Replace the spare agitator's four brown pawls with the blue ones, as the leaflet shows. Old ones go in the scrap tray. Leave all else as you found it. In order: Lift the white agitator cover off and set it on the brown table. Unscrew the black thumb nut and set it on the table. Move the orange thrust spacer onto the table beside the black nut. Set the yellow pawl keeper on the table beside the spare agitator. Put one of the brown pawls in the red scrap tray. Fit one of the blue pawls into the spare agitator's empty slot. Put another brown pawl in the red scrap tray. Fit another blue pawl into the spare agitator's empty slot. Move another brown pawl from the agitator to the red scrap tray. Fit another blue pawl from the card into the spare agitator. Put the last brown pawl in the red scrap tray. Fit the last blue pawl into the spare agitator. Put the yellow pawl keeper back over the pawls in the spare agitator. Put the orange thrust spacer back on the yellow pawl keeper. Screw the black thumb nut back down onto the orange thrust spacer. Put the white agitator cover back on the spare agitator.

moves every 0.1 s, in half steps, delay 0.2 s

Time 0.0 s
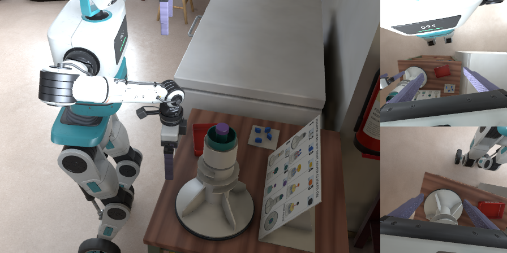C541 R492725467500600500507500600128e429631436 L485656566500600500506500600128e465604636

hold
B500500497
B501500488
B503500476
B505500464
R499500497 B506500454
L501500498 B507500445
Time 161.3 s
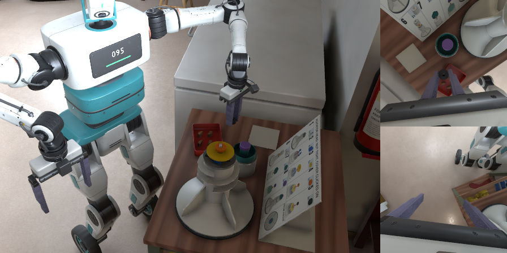C541 R418725431500600500572500570128e350630450 L546739534501600500436501423030e548662606

L479442416500462500500
L477442415498462499500
L477444415498462499500
L478446413500462500500e482462416
L479446412500464500500e476464414
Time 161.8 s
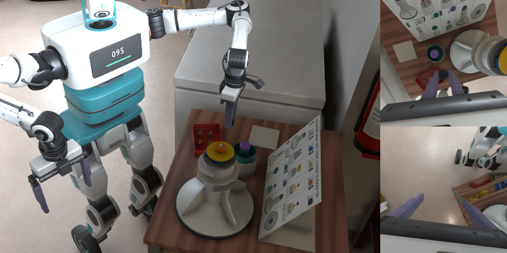C541 R418725431500600500572500570128e350630450 L540722511500600500468500405030e548654583

L477448412498464499500
L477450412498462499500
L478452411498462499500
L478460413498466499500
L480470422498470499500
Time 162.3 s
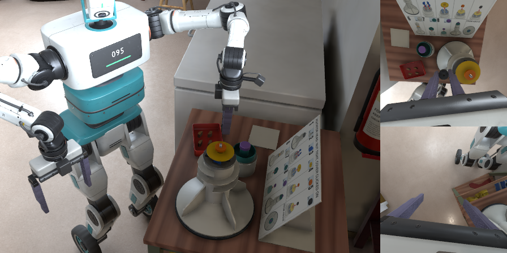C541 R418725431500600500572500570128e350630450 L534708486500600501504501400030e538646558

L487488443498476499500
L493502467498486499500
L500506486498494499500
L501504496
hold
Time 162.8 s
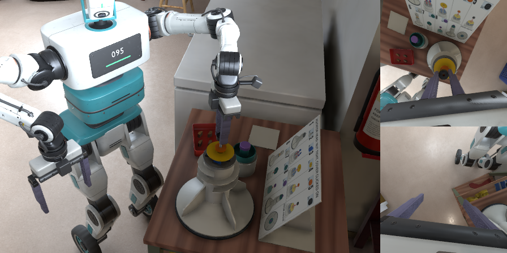C541 R418725431500600500572500570128e350630450 L529703471500600500526500403030e529645545

hold
hold
L502502501
L501506503
L501510503
L500510500
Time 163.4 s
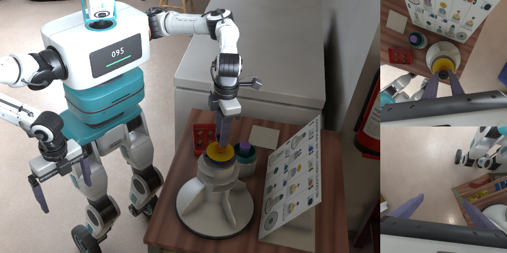C541 R418725431500600500572500570128e350630450 L530704471501600500526500403030e530645545

L498510499
L498510499
L500508500
L500508500
L500510500
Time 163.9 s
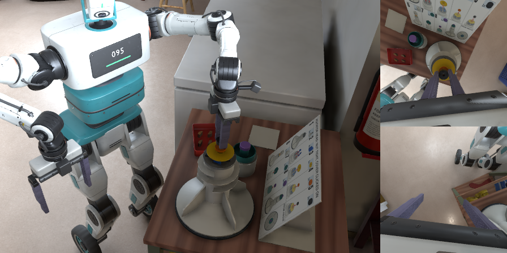C541 R418725431500600500572500570128e350630450 L530707471501600500526500403030e530647546

L500510500
L500508500
hold
hold
L500502500500544500500
L500504500502588501500
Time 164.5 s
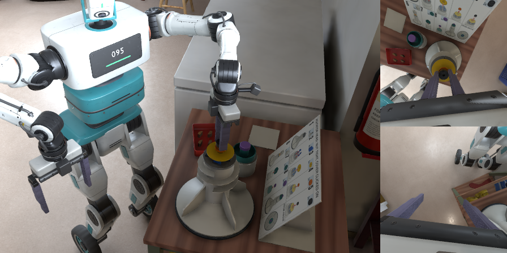C541 R418725431500600500572500570128e350630450 L530709471501600500526500403030e531647546

L500504500500604500500
L500504500500606500500
L500504500502606501500
L500504500500606500500
L502504501500606500500
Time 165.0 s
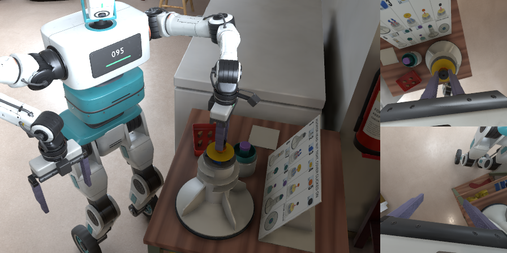C541 R418725431500600500572500570128e350630450 L530709471500600500447500415030e531650545

L502504501500606500500
L502504501500606500500
L502504501500606500500
L502504501501606498500
L502504501501606498500
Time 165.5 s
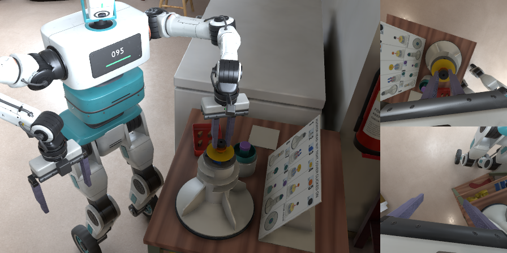C541 R418725431500600500572500570128e350630450 L530709471500600500400500500030e532652545

L502504501500606500500
L502504501500606500500
L502504501500606500500
L502504501500606500500
L502504501498606499500
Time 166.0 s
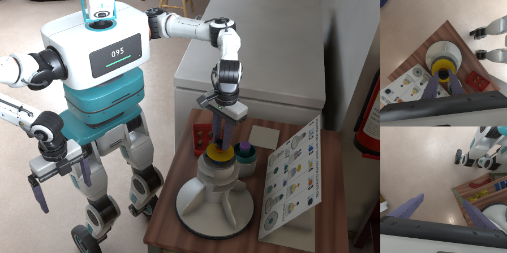C541 R418725431500600500572500570128e350630450 L529709471500600500446500584030e532653545

L502504501498606499500
L502504501500606500500
L502504501500606500500
L502504501498606499500
L502504501498606499500
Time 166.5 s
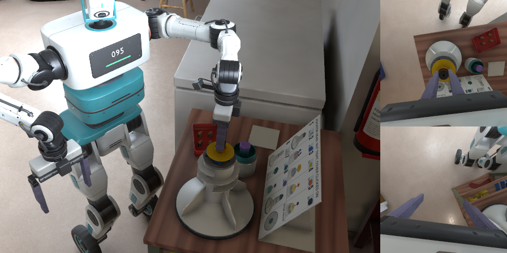C541 R418725431500600500572500570128e350630450 L529709471500600500542500591030e532654544

L502504501500606500500
L502504501500598500500
L500504500500560500500
L500504500500522500500
hold
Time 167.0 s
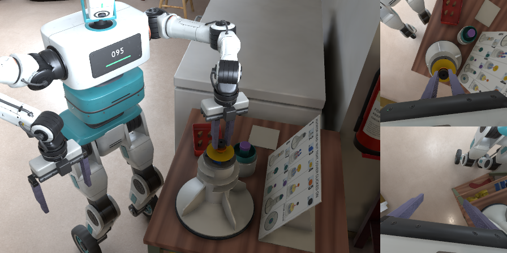C541 R418725431500600500572500570128e350630450 L529709471500600500598500521030e532655544

hold
L500500500
hold
hold
hold
L500500500500500500510
L500500500500500500509
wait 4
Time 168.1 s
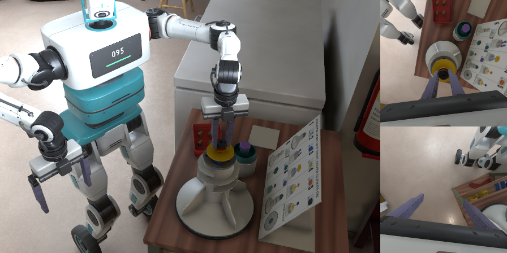C541 R418725431500600500572500570128e350630450 L529709471500600500599500516030e532655544

L500500500500496500500
L500502500500462500500
L500502500500420500500
L500502500500398500500
L500500500500394500500
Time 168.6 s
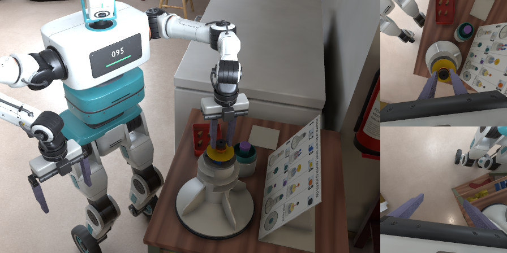C541 R418725431500600500572500570128e350630450 L529709471500600500596500528039e532655544

L500500500500392500500
L500500500500392500500
L500500500500392500500
L500500500500392500500
L500500500498392499500
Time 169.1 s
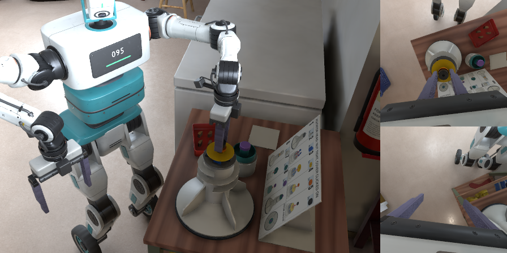C541 R418725431500600500572500570128e350630450 L530709471500600501528499596039e532655544

L500500500498392499500
L500500500500392500500
L500500500499394502500
L500500500499394502500
L502500501500392500500
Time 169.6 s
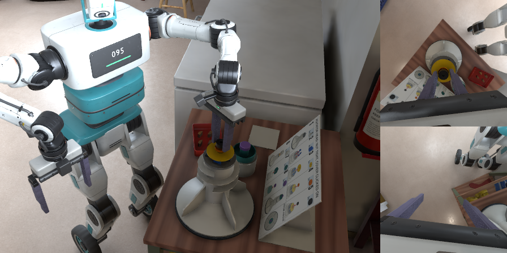C541 R418725431500600500572500570128e350630450 L529709471500600500424500566039e532654545

L500500500500392500500
L500500500500392500500
L500500500500392500500
L500500500500392500500e497488501
L500500500500392500500
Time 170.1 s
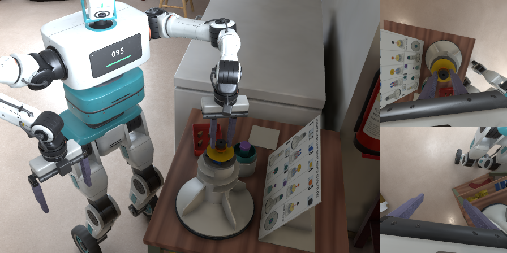C541 R418725431500600500572500570128e350630450 L530709471500600500402500479039e532653545

L500500500500392500500
L500500500500392500500
L500500500500392500500
L500500500500394500500
L500500500500394500500
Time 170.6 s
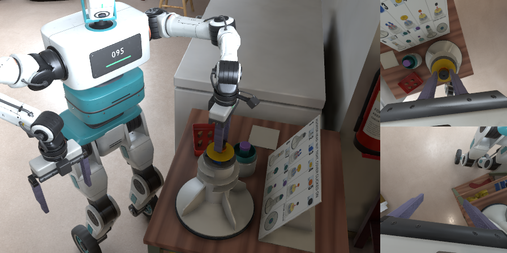C541 R418725431500600500572500570128e350631450 L530709471500600500478500402039e531651545

L500500500500392500500
L500500500500392500500
L500500500500392500500
L500500500500396500500
L500500500500430500500
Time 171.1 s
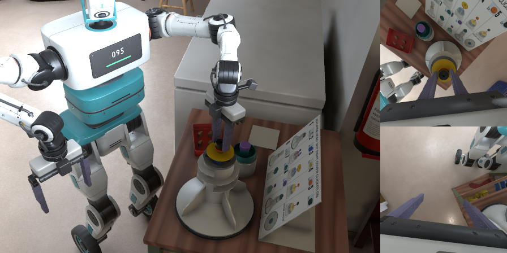C541 R418725431500600500572500570128e350631450 L530709471500600500572500431039e531649546

L500500500500472500500
hold
L500500500500500500461
hold
hold
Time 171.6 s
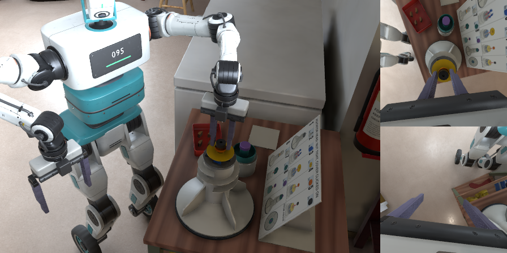C541 R418725431500600500572500570128e350631450 L530709471500600500594500467039e531648546

hold
L500500500500504500500
L500500500500538500500
L500500500500580500500
L500500500500602500500
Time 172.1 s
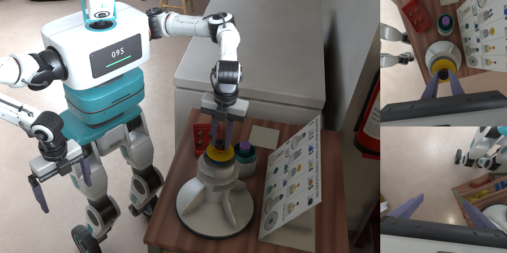C541 R418725431500600500572500570128e350631450 L530709471500600500592500462030e531649546

L500500500500608500500
L500500500500608500500
L500500500500608500500
L500500500500608500500
L500500500500608500500
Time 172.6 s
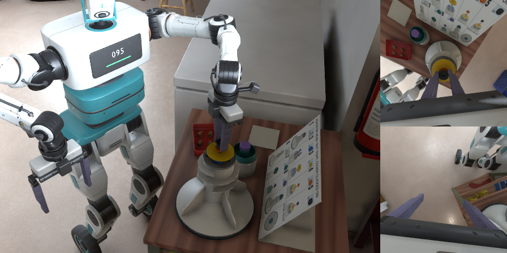C541 R418725431500600500572500570128e350631450 L530709471500600500520500402030e531651545

L500500500500608500500
L500500500500608500500
L499500502500608500500
L499500502500608500500
L499500502500608500500
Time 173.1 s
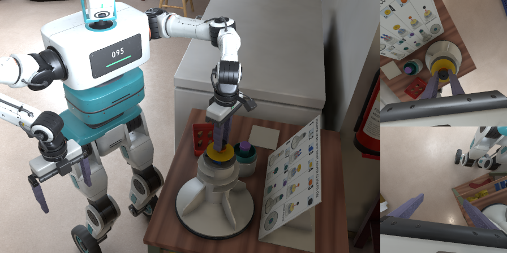C541 R418725431500600500572500570128e350631450 L530709471500600500426500433030e532653545

L501500503500608500500
L502500501500608500500
L502500501500608500500
L502500501500608500500
L502500501500608500500
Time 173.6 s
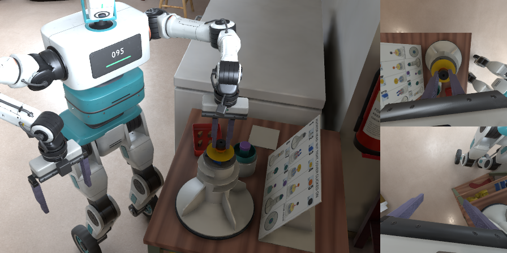C541 R418725431500600500572500570128e350631450 L529710471500600500404500529030e532654545

L502500501498610499500
L502500501498608499500
L502500501500608500500
L502500501500608500500
L502500501500608500500
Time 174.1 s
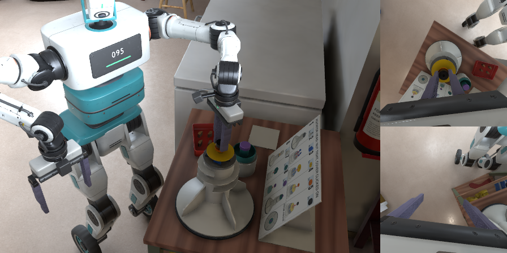C541 R418725431500600500572500570128e350631450 L529710471500600500476500597030e532655544

L502500501500608500500
L502500501500608500500
L502500501500608500500
L502500501499608502500
L502500501499606502500
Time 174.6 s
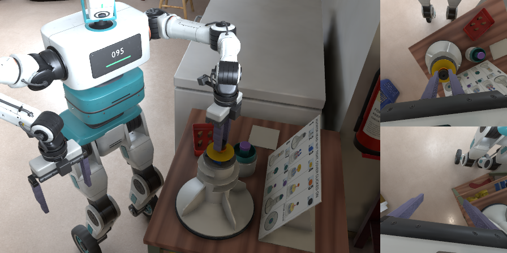C541 R418725431500600500572500570128e350631450 L529710471500600500571500570030e532656544

L500500500500572500500
hold
L500500500499504502500
hold
L500500500500500500510
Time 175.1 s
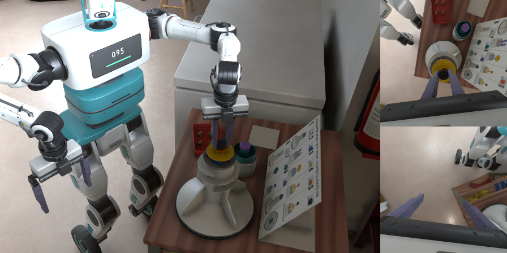C541 R418725431500600500572500570128e350631450 L529710471500600500599500514030e532656544

L500500500500500500509
hold
hold
L500500500500496500500
L500500500500462500500
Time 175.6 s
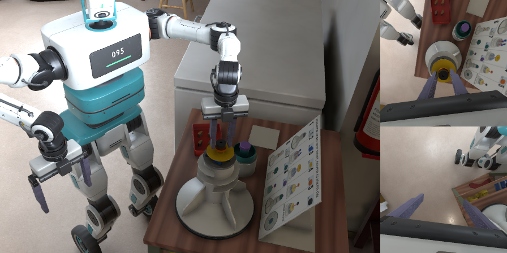C541 R418725431500600500572500570128e350631450 L530710471500600500599500514039e532656544

L500500500500420500500
L500500500499398502500e502492504
L500500500499394502500
L500500500500392500500
L500500500500392500500
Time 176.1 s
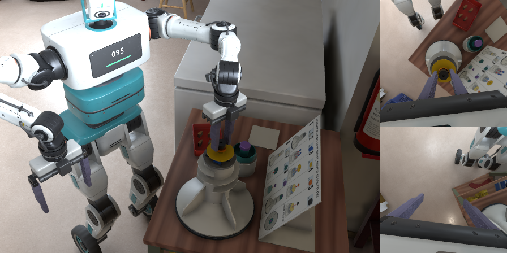C541 R418725431500600500572500570128e350630449 L530710471500600500566500575039e532655545

L500500500500392500500
L500500500500392500500
L500500500500392500500
L500500500500392500500
L500500500500392500500
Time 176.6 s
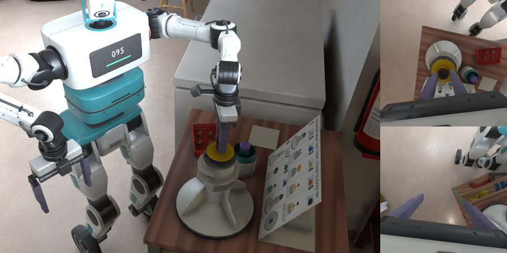C541 R418725431500600500572500570128e350630449 L530710471500600500479500598039e532655545

L500498500500392500500
L500498500500392500500
L500500500500392500500
L500500500500392500500
L500500500500392500500
